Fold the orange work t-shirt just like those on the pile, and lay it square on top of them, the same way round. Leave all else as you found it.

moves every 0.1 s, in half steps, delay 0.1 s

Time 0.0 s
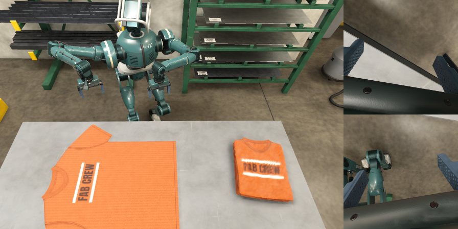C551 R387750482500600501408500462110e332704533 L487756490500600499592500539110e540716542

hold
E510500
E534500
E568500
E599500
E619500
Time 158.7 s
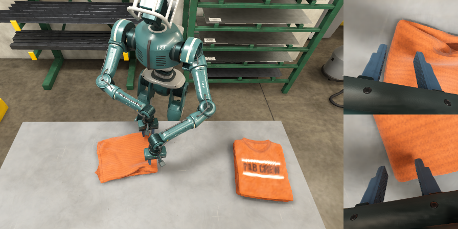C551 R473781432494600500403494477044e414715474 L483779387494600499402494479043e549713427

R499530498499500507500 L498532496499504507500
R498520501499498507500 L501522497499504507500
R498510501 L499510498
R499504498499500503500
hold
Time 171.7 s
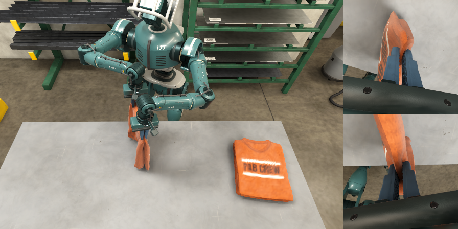C551 R460711430489599495405488471008e403668473 L474710385489599495405489472006e541684421

R496460502498488505500e504454514 L512458508498486505500e520472502
R496462502498486505500e503462512 L515460509498486505500e521480504
R497464503498486505500e502472510 L517464510497488503500e524480505
R497468503498488505500e502474510 L517468510497488503500e527476508
R494474502498488505500e501470513 L520476511498486505500e529482507
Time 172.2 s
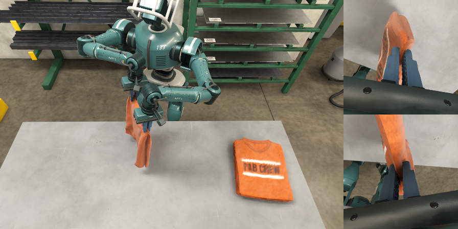C551 R459701430485599491410483460008e404658476 L477699387486599492409484461006e546677421

R494480502498486505500e499472513 L519480514498486505500
R496488502495484504500e498482510 L522486515497484503500
R496492500495482504500 L522490515495482504500
R496492500496480506500 L522492516494480507500
R497492499496480506500 L525494517496480506500
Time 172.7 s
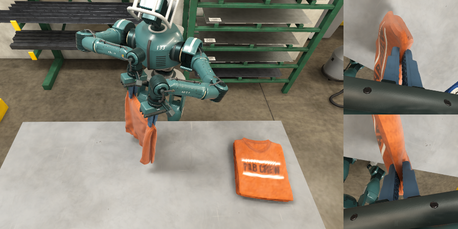C551 R458697431483598486416479450008e404652478 L482695390484598487416479450006e554675423

R497494499494480507500 L526494519496480506500
R497496499494480507500 L524496520496480506500
R497496499494480507500 L523496518495480504500
R499498498496480506500 L523496518495482504500
R500498500497480503500 L524498520497482503500
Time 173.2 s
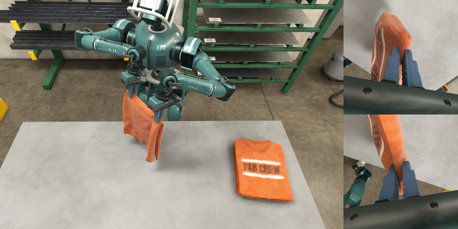C551 R457696430481595477429470436008e402651479 L490694395482596478429472436006e564676426

R502500499498482501500 L526500524499482503500
R501500497500482500500 L524500525500482500500
R501500497500482500500 L524500525500482500500
R503500497500482500500 L524498525500482500500
R503500497500482500500 L520498522500482500500
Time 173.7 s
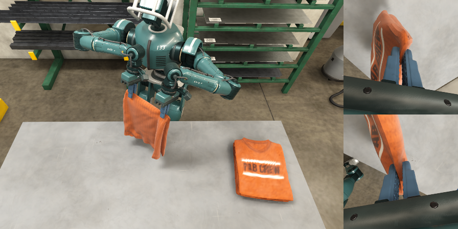C551 R458696430485595473441469425008e400652480 L496694402484595474441470425006e570677429

R501500497501482502500 L513500516500482500500e512488508
R499500498501484502500 L509500511500484500500e509486507
R500500500500490500500 Le506492504
L503500501
hold
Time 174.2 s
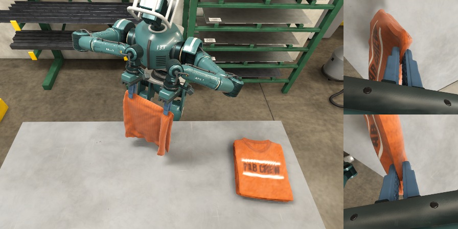C551 R458696429488595471451469418008e399653480 L499694405487595472451469419006e573675430

hold
L500500500500498500500
hold
hold
hold
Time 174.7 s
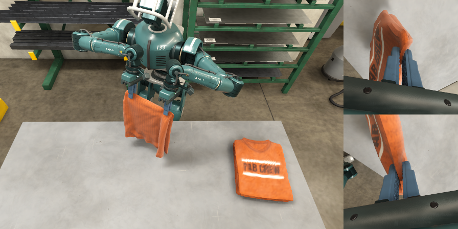C551 R458696429488595471451469418008e398653480 L499694405488595472451469418006e573675430

hold
hold
hold
hold
hold
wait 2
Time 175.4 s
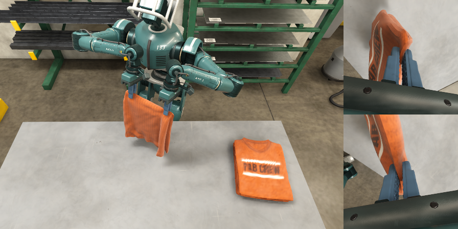C551 R458696429488595471451469418008e399653480 L499694405488595472451469418006e573675430

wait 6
B500500501
B497503509
B492508523
R504498500 B486513539
B481518553
B478521563
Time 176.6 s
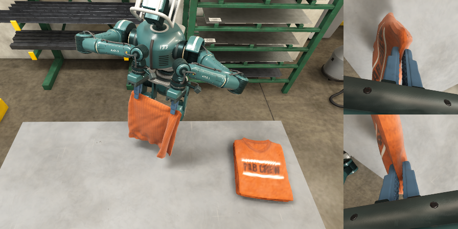C551 R465696429489595471455470416008e406653476 L507694406489595471455470416006e583675438

B476523569
B474524572
B474524571
B476522566
B480519558
